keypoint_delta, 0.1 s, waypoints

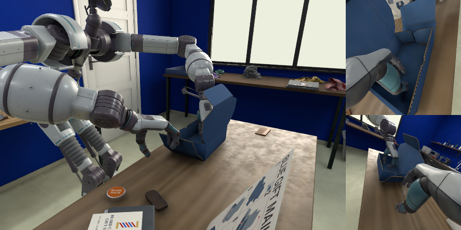R -46 360 691, 18 95 25, 89 -27 37, 68, tips 22 14 153, 30 102 155, 6 103 154. L 147 434 955, -4 99 14, -22 -15 96, 30, tips 22 -33 153, 30 -83 154, 5 -83 155. Base. Camera 461, 0 33 94, 100 -1 0

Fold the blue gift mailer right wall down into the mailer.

R521488508516502491487496519t500500500i500500500m500500500 L500511498498497513501502498t500500499i500483502m501499501 B500500500
